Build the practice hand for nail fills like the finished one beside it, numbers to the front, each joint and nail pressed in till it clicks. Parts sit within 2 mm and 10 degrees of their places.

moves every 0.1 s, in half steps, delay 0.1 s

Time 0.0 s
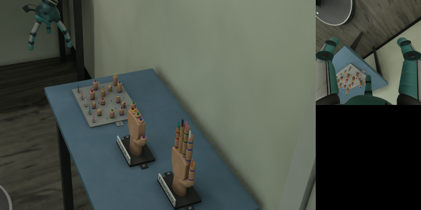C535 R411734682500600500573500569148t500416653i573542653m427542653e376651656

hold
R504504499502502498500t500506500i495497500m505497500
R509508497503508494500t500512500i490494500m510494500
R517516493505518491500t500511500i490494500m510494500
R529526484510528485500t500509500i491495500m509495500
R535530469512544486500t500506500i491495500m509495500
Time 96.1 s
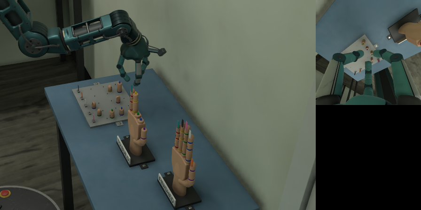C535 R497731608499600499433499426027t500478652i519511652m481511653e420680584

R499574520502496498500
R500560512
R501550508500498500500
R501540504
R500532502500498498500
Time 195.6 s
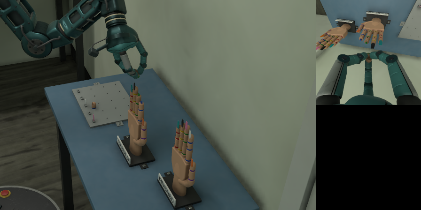C535 R500694560526596497497504600008t500489650i511506651m489507651e429675578

R513530484500474540500
R507528493503482531500
R502526498503488521500
R500520500502494510500i456476449m545475448
R500512500i456476449m545475448
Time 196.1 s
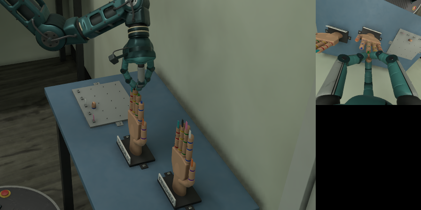C535 R502701558499600501481499598008t500489650i511506651m489507651e438669576

R500506500i456476449m545475448
Ri456476449m545476448
Ri456476449m545476448
Ri456476449m545476448
Ri455476449m545476448
Ri455476449m545476448
R500500500i455476449m545476448
Ri455476449m545476448
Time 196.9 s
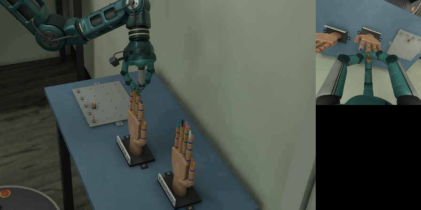C535 R502702558500600501481499598008t500489650i511506651m489507651e437669576

Ri455476449m545476448
R502502500500496498500i455476449m545476448
R502506498505488497500i455476449m545476448
R502508498505486497500i455476449m545476448
R500508498i455476449m545476448
R500508500i455476449m545476448
R500508500t500535473i455476449m545476448
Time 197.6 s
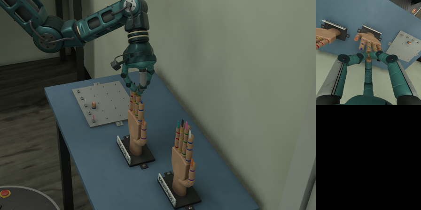C535 R502703557502600503474498596008t500489650i511506651m489507651e435671575

R500510500i455477449m545476448
R500516500i455477449m545476448
R500522500i455477449m545476448
R500528500i455477449m545476448
R500530500i455477449m545476448
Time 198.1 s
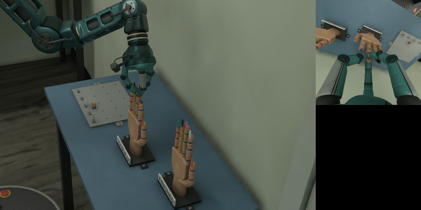C535 R502706558502600503474498596008t500489650i511506651m489507651e435671575

R500526500t500536470m544475450
R500520500
R500510500
R502504500
hold
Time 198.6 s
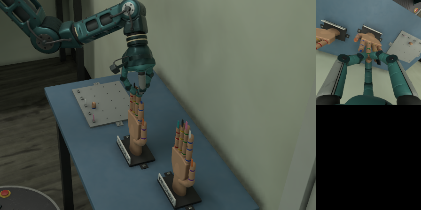C535 R502706558502600503474498596008t500489650i511506651m489507651e435671575

hold
hold
R500504500t500521487i473484479m528484479
R500502500t500500499i499500500m501500500
R500500500t500499500i501500500m499500500
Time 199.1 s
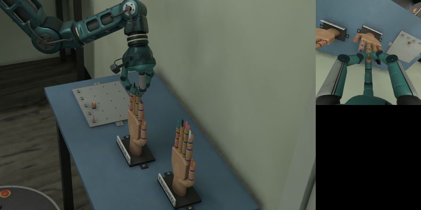C535 R502705558502600503474498596009t500488650i512507651m488507652e435671575

R500498500t500499500
R500490500t500499499i501500499m499500499
R500480500t500498499i501501499m499501499
R498466502500498498500t500497499i502501499m498501499
R493458509499496496500t500498500i502501500m498501500
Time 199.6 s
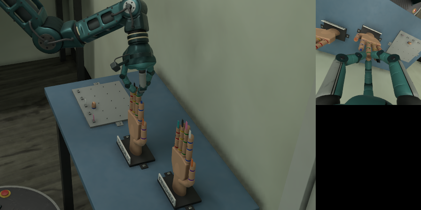C535 R502701558502600503473498596015t500484650i514508651m486508651e436670575

R482458526499494496500t500497501i503502501m497502501
R471466542501492496500t500497502i503502501
R458482560500490498500t500496502i503502501m498501501
R448500575498488498500i502501501m498501501
R440520588498486498500
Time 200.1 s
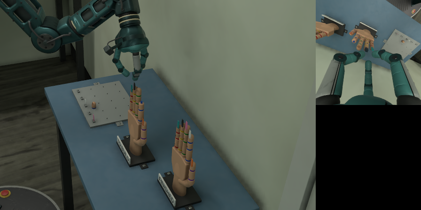C535 R494694569506600502466500594023t500480652i517510652m483510652e429675581

R435536593500482500500
R435550593500480502500
R437562593500480502500
R442574588499480504500
R445582583499478504500
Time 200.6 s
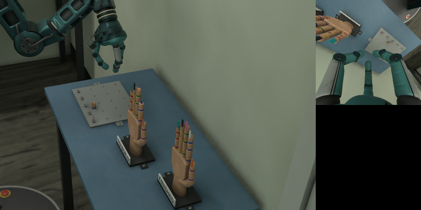C535 R477707594506600502450501587025t500479652i518510652m482510652e410684588

R448590577499478504500
R451596569501480504500
R461600559500482502500
R468600548500484502500
R477590533500486502500
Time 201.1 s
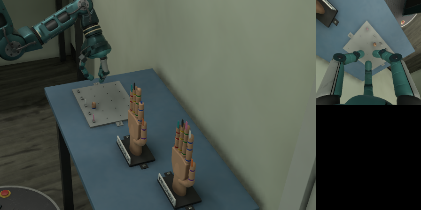C535 R464733613502600500435501576025t500479652i518510652m482511652e397687588

R484576522500488502500
R492562513500492502500
R495552507500494502500
R497542506
R499532504502496500500
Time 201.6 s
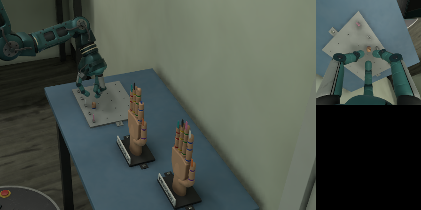C535 R460752618500600500428500570025t500479652i518510652m482511652e397687589

R500520500
R500510498
R500504500
hold
R500500500
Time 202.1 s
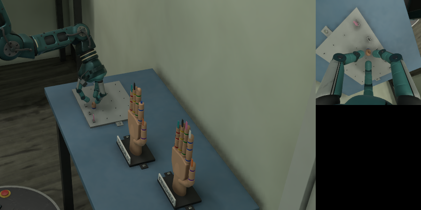C535 R460756618500600500428500569025t500479652i518510652m482511652e397687589

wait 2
R500510500498500500500
R500522500
R502526502
R502524500
R500518500
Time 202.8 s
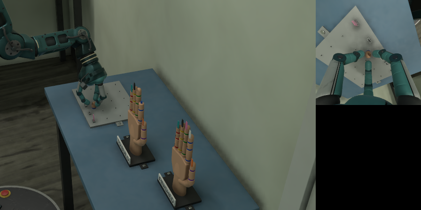C535 R460760618500600500428500569025t500479652i518510652m482511652e398686590

R500510500
R500504500
hold
hold
Rt500505500i495497500m505497500
Rt500510500i491495500m509495500
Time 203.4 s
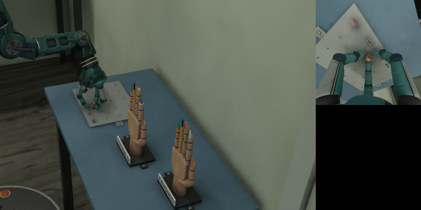C535 R460762618500600500428500569025t500479652i518510652m482510652e398686590

Rt500510496i487492493m514492493
Rt500500501i499499500m502499500
Rt500509495i487492492m513492492
Rt500525485i469482477m530482477
Rt500538470i457475454m543475453
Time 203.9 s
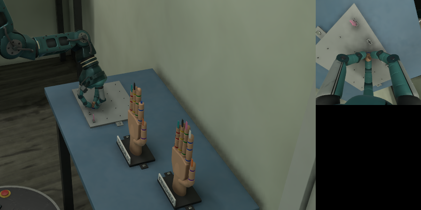C535 R460762618500600500428500569010t500487651i511507651m489507652e398686590

Rt500539467i456474448m544474448
R500496500t500539468i456475450m543475449
R500486500
R500474500500502500500
R500462498
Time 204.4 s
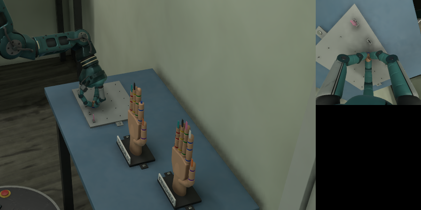C535 R460759618500600500428500569008t500488651i511506651m490506651e398686590

R503452496
R503440492500502500500
R508428485
R516414478500502500500
R523402467500504500500
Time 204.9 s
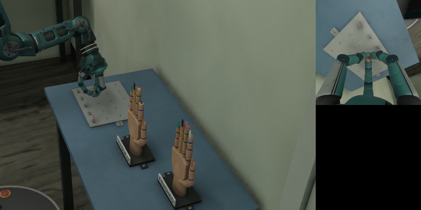C535 R462741615500600500429500570008t500488651i511506651m490506651e397687588

R532396452500504500500
R539398441500504502500
R545406434498504502500
R550412427498506500500
R553418419498506500500
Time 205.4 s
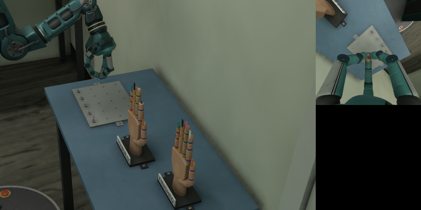C535 R473714599500600500432500574008t500488651i511506651m490506651e406685588

R558426414500504500500
R560434412500504500500
R561444408498506502500
R563454405
R561466408498504500500
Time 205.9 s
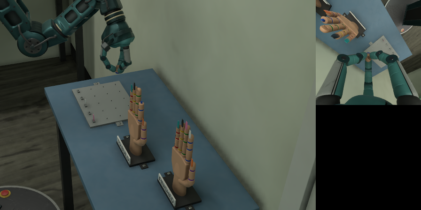C535 R488698576499600500435500576008t500488651i511506651m490506651e425677582

R556480415500504498500
R547494428500504498500
R540508439
R531522454
R521532469
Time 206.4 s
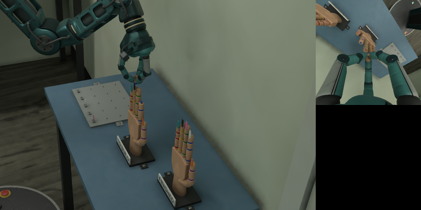C535 R502696556499600500438499578008t500488651i511506651m490506651e435671573

R513534482498502498500
R505534491
R503528496
R500516500
R498508502
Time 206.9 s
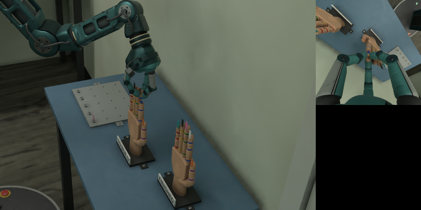C535 R504704552500600500438500579008t500488651i511506651m490506651e433672572

R500502500
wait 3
Rt500538468i457474450m543474449
Ri457474450m543474449
Ri457474450m543474449
Ri457474450m543474449
R500502502500502498500i457474450m543474449
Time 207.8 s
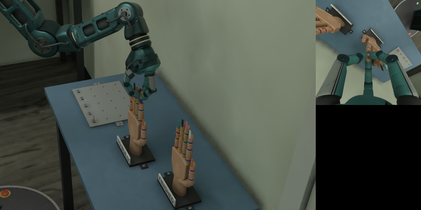C535 R504705552500600499438501579008t500488651i511506651m490506651e433672572

R498506502503504494500i457474450m543474449
R498510502503504492500i457473450m543474449
R498508500i457473450m543474449
R498508500i457473450m543474449
R500508500i457473450m543474449
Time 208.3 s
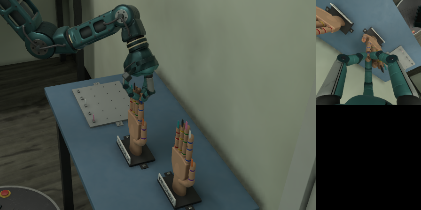C535 R504707552504600501440502580008t500488650i511506651m490506651e430674572

R500510500i457473450m543474449
R500514500i457473450m543474449
R500522500i457473450m543474449
R500528502i457473450m543474449
R500530502i457473450m543474449
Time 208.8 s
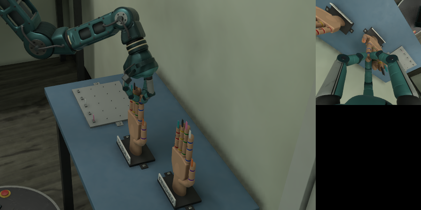C535 R504709552505600501440502580008t500488650i511506651m490506651e430674572

R500526502i457473451m543474450
R500520502t500538469i456475449m544475449
R500510502
R500504502
hold
